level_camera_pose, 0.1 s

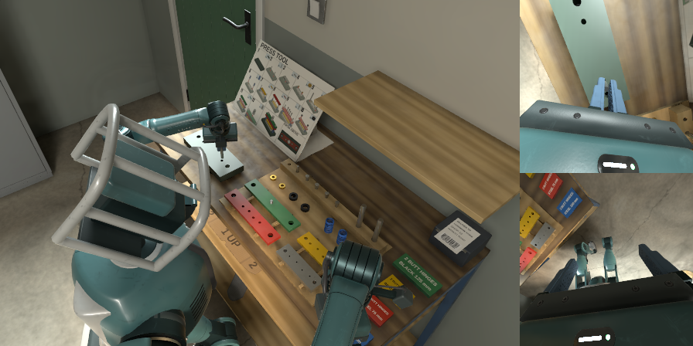R 137 718 322, 0 100 0, 14 0 -99, 110. L -132 963 1083, -4 94 33, 99 0 10, 9. Base. Camera 1055, 0 71 70, 100 0 0
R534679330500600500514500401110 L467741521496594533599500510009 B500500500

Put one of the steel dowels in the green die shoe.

R534680330 L467741521496594533599500510000
